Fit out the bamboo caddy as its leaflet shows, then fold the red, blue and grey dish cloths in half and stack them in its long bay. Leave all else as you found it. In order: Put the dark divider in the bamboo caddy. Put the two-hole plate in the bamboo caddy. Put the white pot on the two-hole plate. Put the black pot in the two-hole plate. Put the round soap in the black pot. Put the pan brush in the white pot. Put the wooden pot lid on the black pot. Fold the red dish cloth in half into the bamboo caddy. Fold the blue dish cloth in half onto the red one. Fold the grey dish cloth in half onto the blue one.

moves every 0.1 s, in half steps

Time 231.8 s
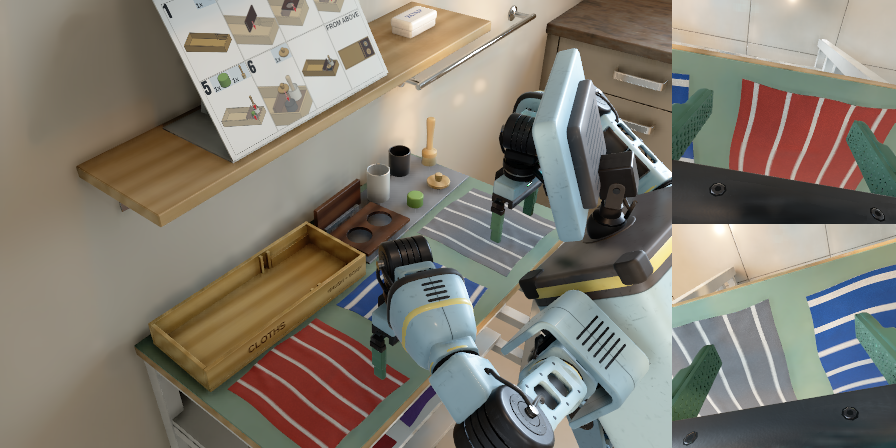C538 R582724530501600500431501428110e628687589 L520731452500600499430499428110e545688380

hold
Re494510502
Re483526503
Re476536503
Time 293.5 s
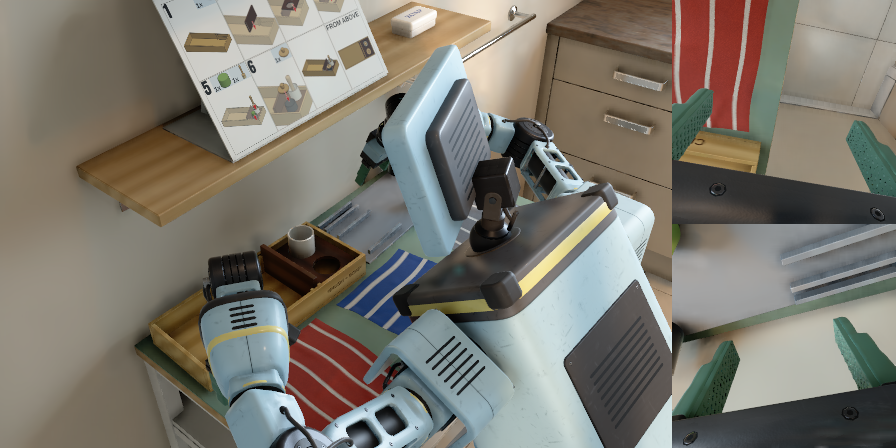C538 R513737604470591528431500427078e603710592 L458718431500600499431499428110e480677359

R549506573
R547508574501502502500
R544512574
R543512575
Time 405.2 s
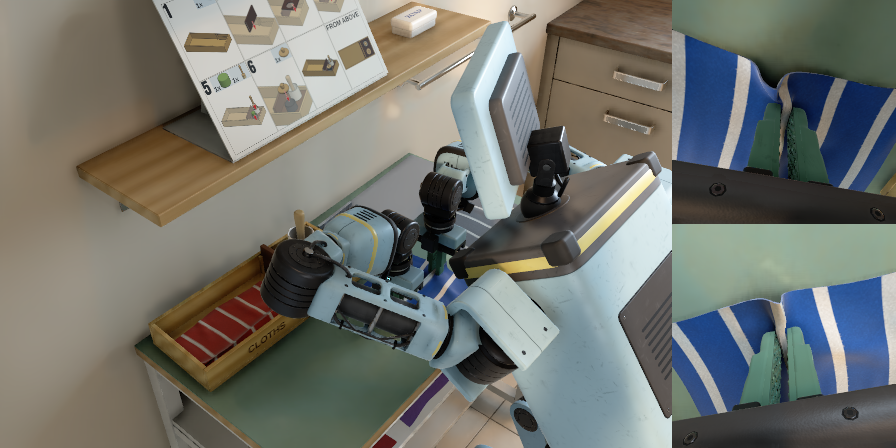C538 R547761540500600500578500438008e594711601 L521760508500600500422500562008e477680449

R500484500 L500484500
R500484500 L501482502
R502482499 L501482502
R502482499 L500482500
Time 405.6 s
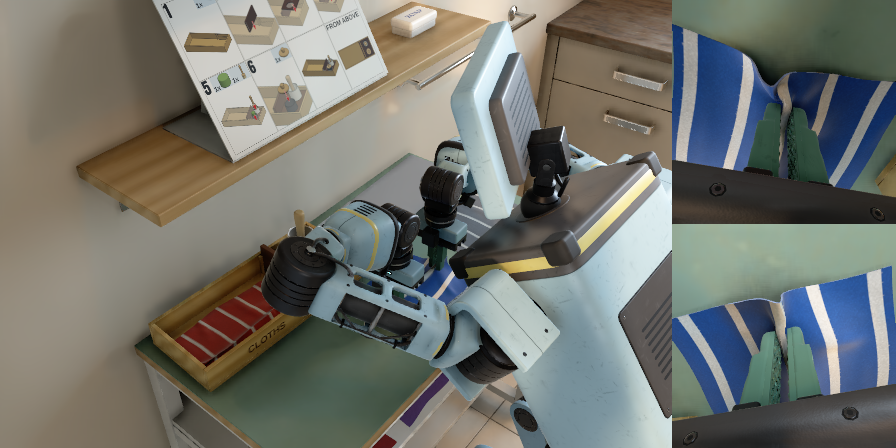C538 R547757540500600500578500438008e594709601 L521757508500600500422500562008e478679448

R500484500 L500484500
R500484500 L500484500
R500484500 L500486500
R500488500 L500488500
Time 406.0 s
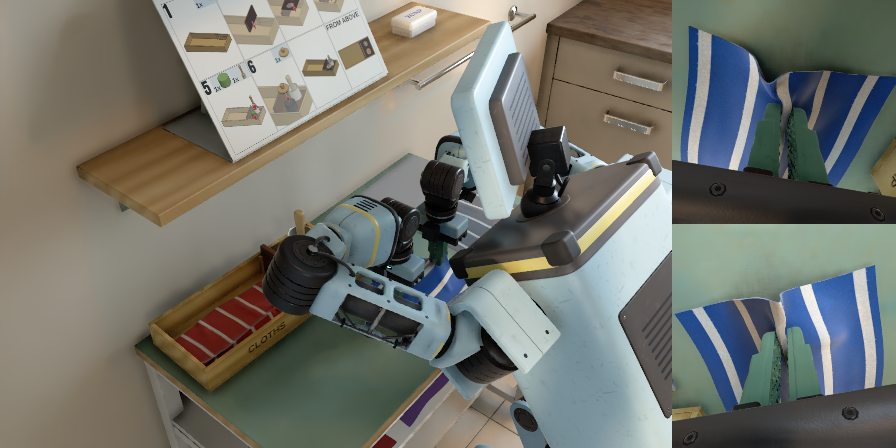C538 R547754540500600500578500438008e594707601 L521753508500600500422500562008e478677447

R500494500 L500492500
hold
hold
hold
R500496500 L500496500
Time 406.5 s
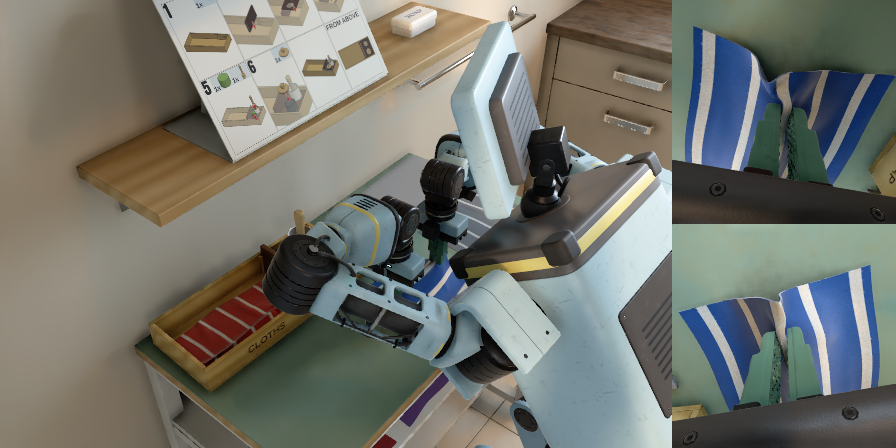C538 R547754540500600500578500438008e594706601 L521753508500600500422500562008e479676447

R500490500 L500490500
R499482498501500502500 L498482501
R499476498 L497476499e501498490
R499470498501502502500 L499472498
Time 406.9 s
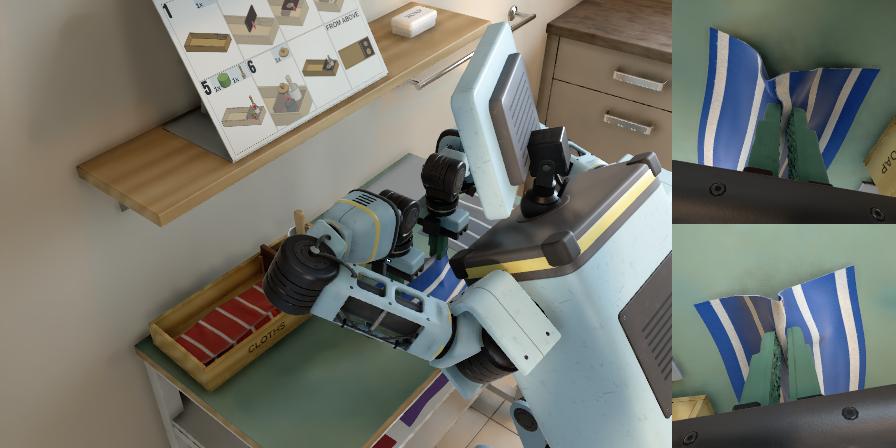C538 R547749540499600500578501438008e593704600 L521748508500600500422500562008e479675445

R497470499 L497470499
R496468498 L497468499501502502500
R498470497501500502500 L496470498
R498470497 L495470496501502502500
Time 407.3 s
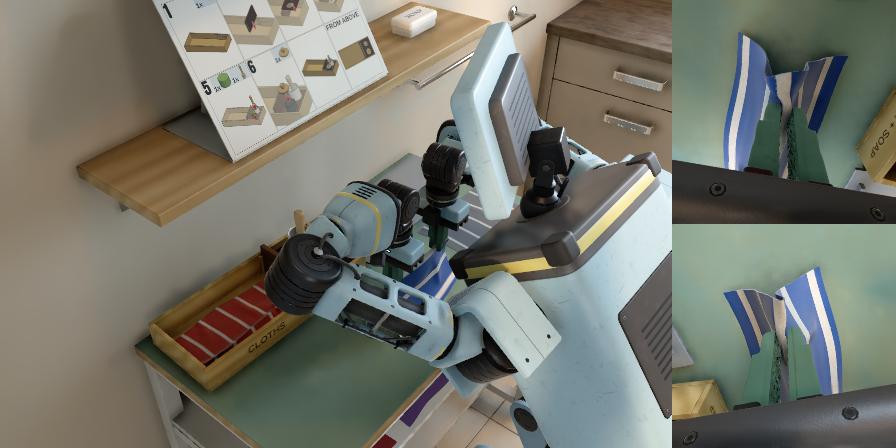C538 R546743539498600501578502437008e593701599 L520742508499600501422499563008e480673443

R495472496504502502500e498472494 L492472498502502503500
R491474494504504502500 L491474496504502502500e501498483
R489474490503504505500 L487474494504502502500
R488476489503504505500 L485476491503504505500
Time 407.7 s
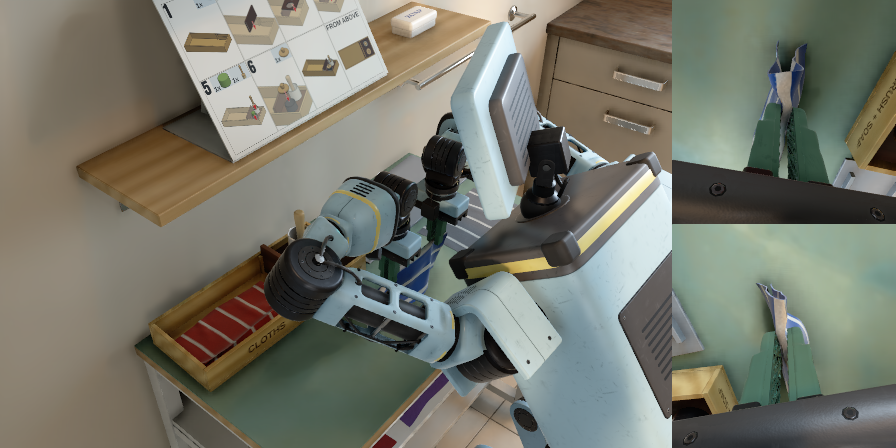C538 R544737538496600504576506435008e591696597 L517736507497600503424495564008e481672439

R487474487505504504500 L483472492504504507500
R487476487505504504500 L482476490504504507500
R487476487504504507500 L480476491506504506500
R488476489504504507500 L483478492503504505500
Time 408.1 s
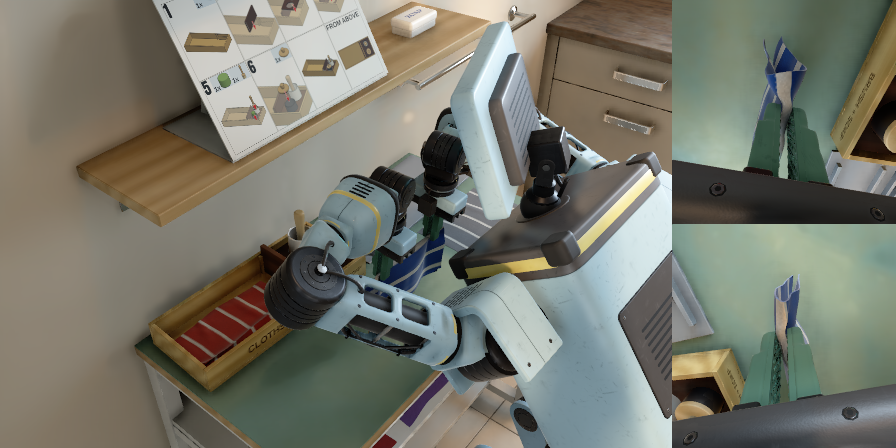C538 R541732535492599507574511433008e589692594 L514731505492599507426489567008e481671433

R488478489504504507500 L485478491503504505500
R490484492 L489484493
R494490494503500501500 L492490495502502503500
R498496497503500501500
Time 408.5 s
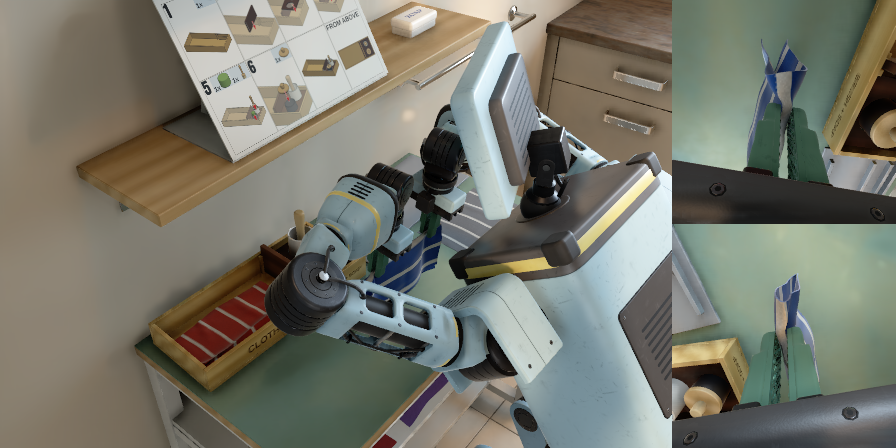C538 R539729534490599509572514432008e587689591 L512728504490599509428487568008e482671430

hold
hold
hold
hold
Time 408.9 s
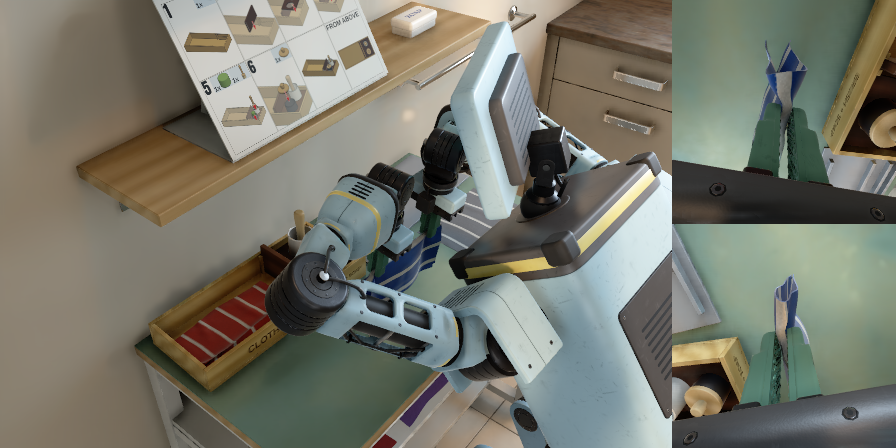C538 R539729533490599510572515432008e587688591 L511728504490599509428486568008e482671430

hold
hold
B500501500
B500504500
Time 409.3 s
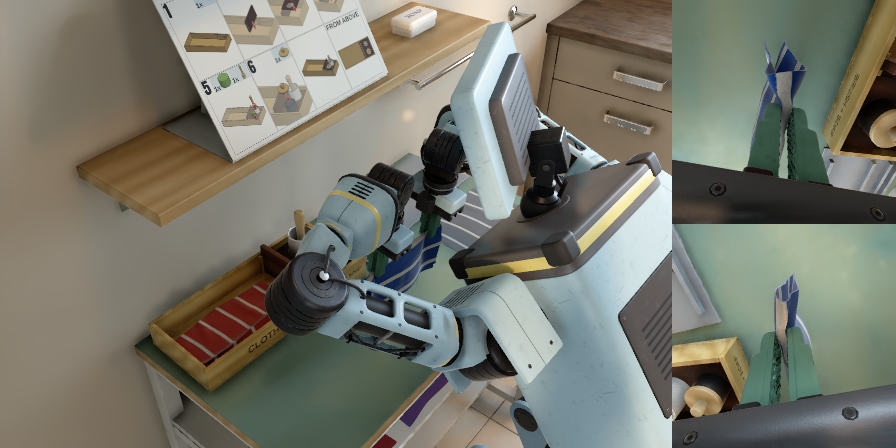C538 R539729533490599510572515432008e587688591 L511728504490599509428486568008e482671429

B501509500
L497500499 B501514500
R497500499 B501518500
B501522500
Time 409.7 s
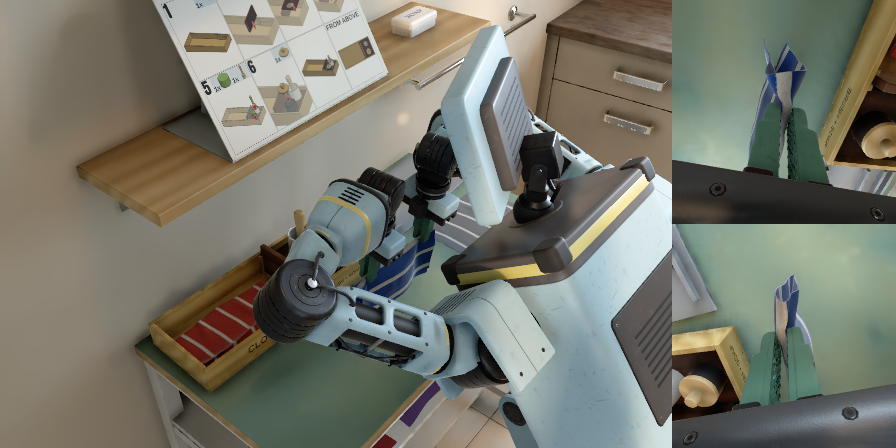C538 R534729529490599510572514432008e583688587 L507728499490599509428486568008e478671426

B502526500
B502530500
B502533500
B502535500
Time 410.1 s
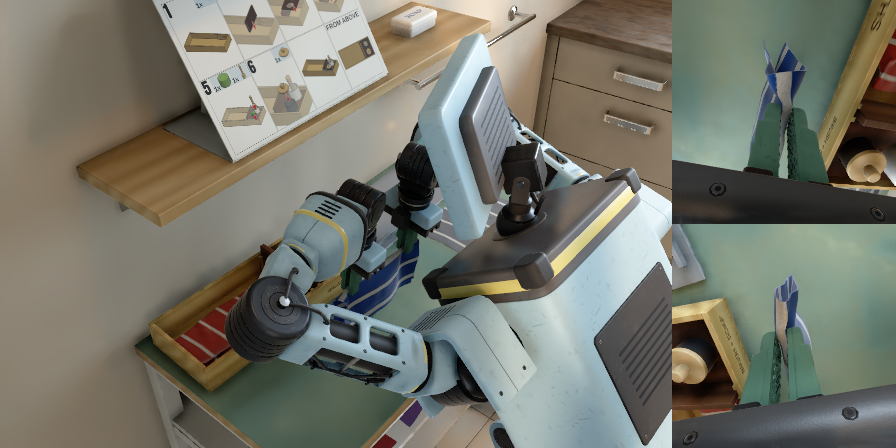C538 R525729520490599510572514432008e574688579 L497728490490599509428486568008e469671417

B502536500
B502537500
B503537500
B503538500
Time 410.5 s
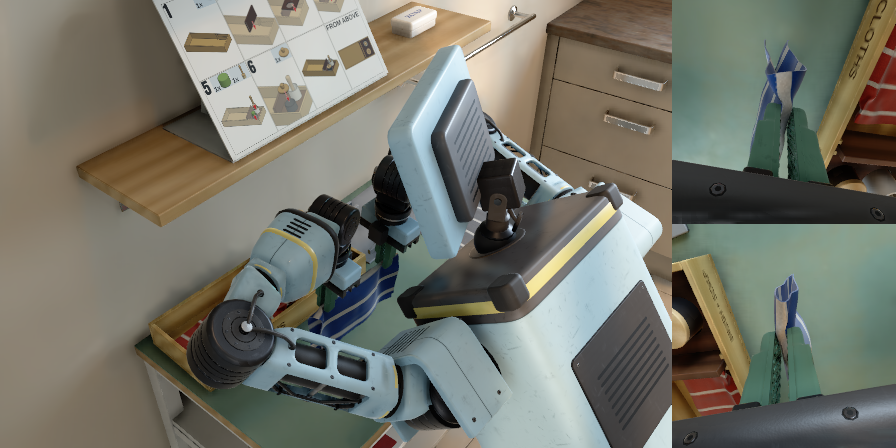C538 R513729509490599510572515432008e562688568 L485728479490599509428486568008e457671406

B502537500
B502535500
B502533500
B502530500
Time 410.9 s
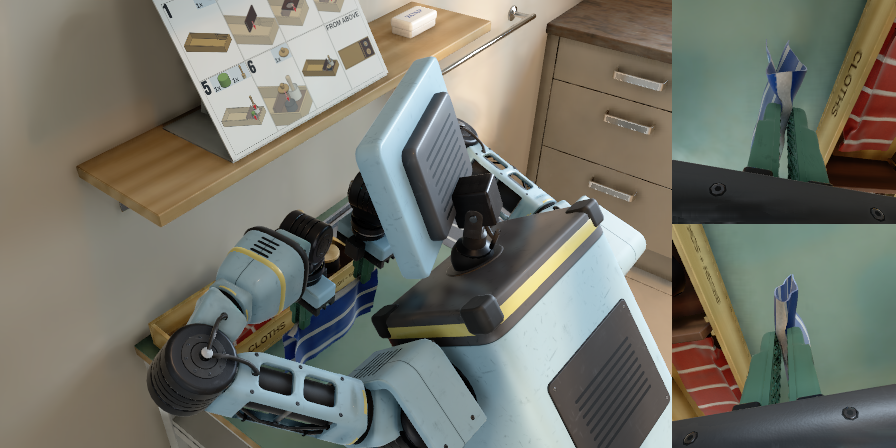C538 R502729499490599510572515432008e551688558 L474728469490599509428486568008e446671396

B502527500
B502524500
B501520499
B501515500
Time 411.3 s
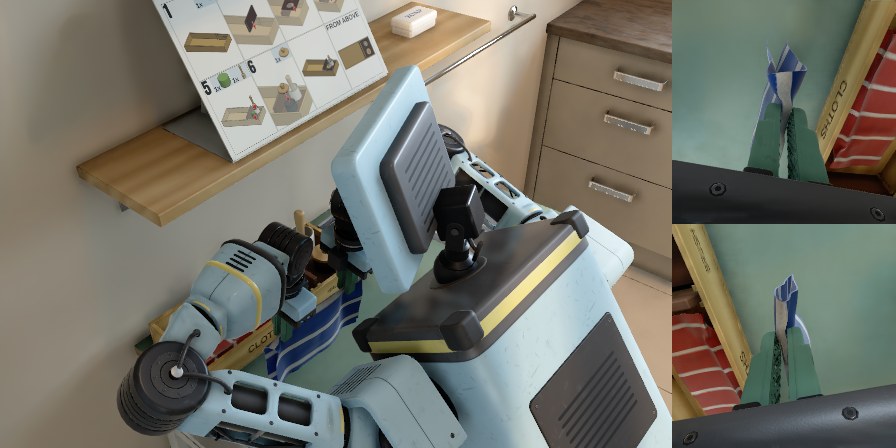C538 R495729492490599510572514432008e544688550 L467728463490599509428486568008e438671389

B500510500
B500505500
hold
hold
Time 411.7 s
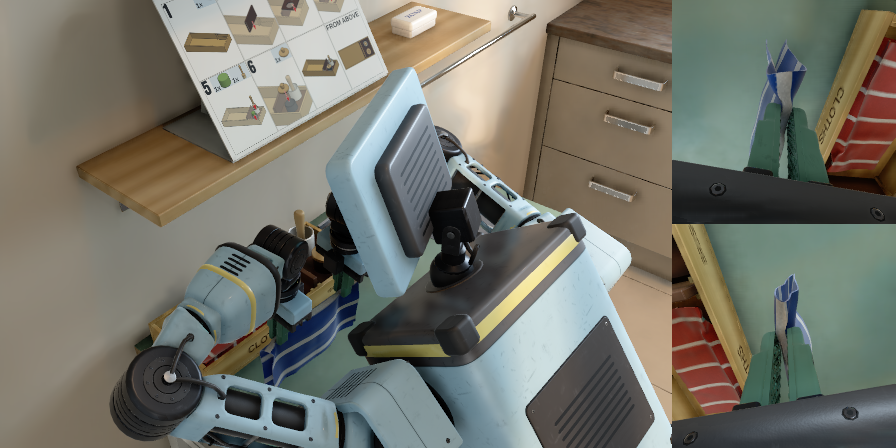C538 R494729491490599510572515432008e542688548 L466728461490599509428486568008e436671387

hold
hold
hold
hold
R495498503501500502500e503488498 L495498503501500502500
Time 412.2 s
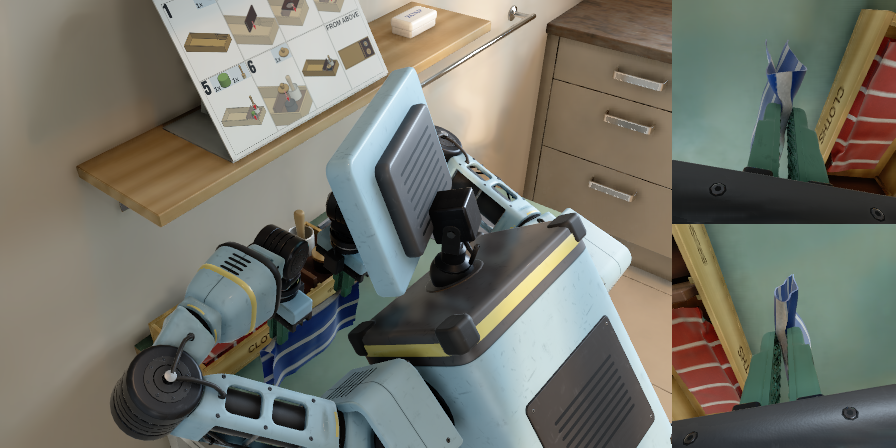C538 R494729491490599510572515432008e542688549 L466728461490599509428486568008e437671387

R489496505503500505500e505482497 L489496505505500504500
R478490509507500507500e507470493 L478492509507500507500
R468486513509500511500e504468488 L468488513509500511500
R463486516510500512500e500478488 L463484516510500512500
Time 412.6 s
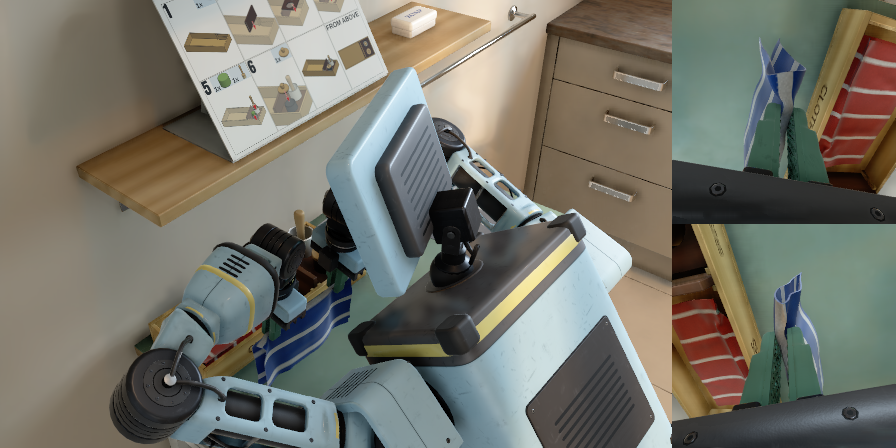C538 R489727493485598515571521433008e543683547 L462726463485598514429479567008e437671386

R461486517512500511500 L463484516513500513500
R461484517513500513500 L461486517513500513500
R461484517511500514500 L461486517511500514500
R461486517510500512500 L462484519511500514500
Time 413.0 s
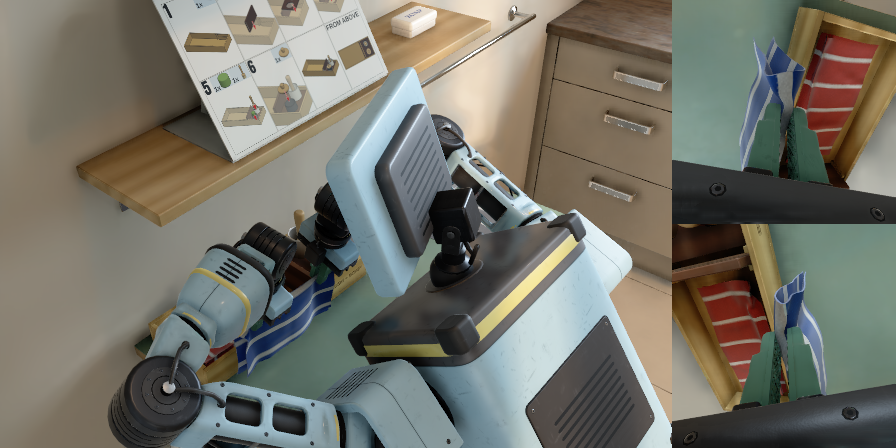C538 R481724497476594523569533435008e542680545 L454723467476594522431467565008e437672383

R461486517510500512500 L462484519512500511500
R462486519510500512500 L462488519512500511500
R465490520509500511500 L463490521509500511500
R467494523508500509500 L464492522508500509500
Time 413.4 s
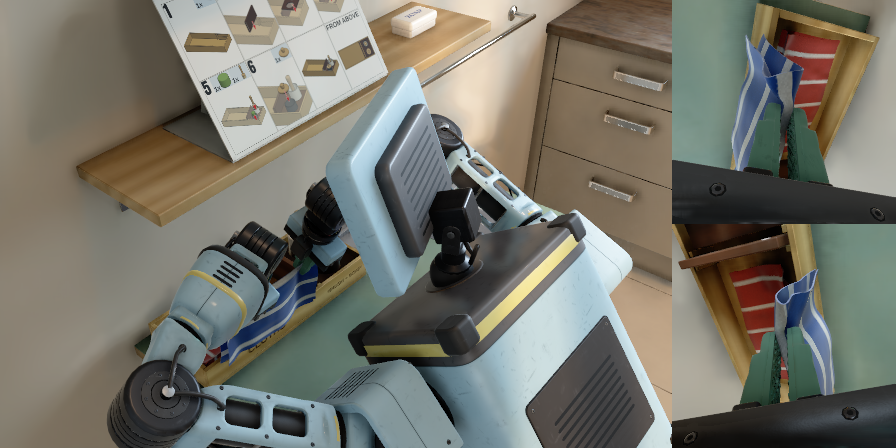C538 R473721501468590530565543438008e541679543 L446720472468590530435456562008e437672382

R467496526507500507500 L467496523507500507500e494510509
R465498527506500506500 L468500525506498506500
R468500528505500504500 L468502528503500505500
R470502528503500505500 L468502528503500505500
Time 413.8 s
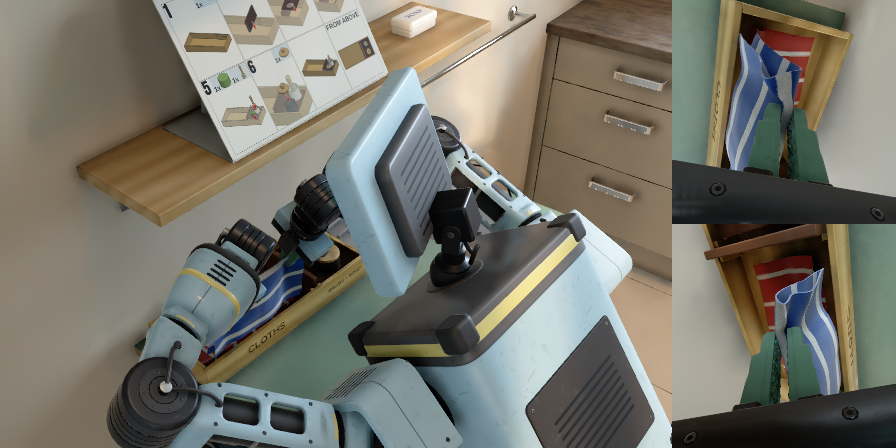C538 R466721507465587534564549440008e540680543 L439720477464587533436451560008e435673385

R470502528503500505500 L468502528503500505500
R470504528 L469504526
R469506526502500503500 L469506526502500503500
R469508526 L469508526
